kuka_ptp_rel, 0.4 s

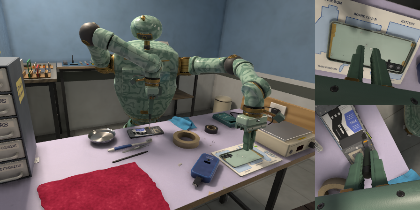R joints 142 5 -115 103 -83 78 -31, 465 16 95, 1 -1 -100, -100 -6 -1, 11. L joints 124 37 -121 57 -96 86 14, 703 367 53, 11 3 -99, 40 -92 2, 12. Torso joints 140. Base. Camera 1282 -34 419, -94 9 -34, 8 100 5

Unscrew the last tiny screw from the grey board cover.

R: PTP_REL {A1 -1.25, A2 0.95, A3 1.47, A4 0.73, A5 -2.63, A6 1.39, A7 -45.96}
R: GRIP(0.0)
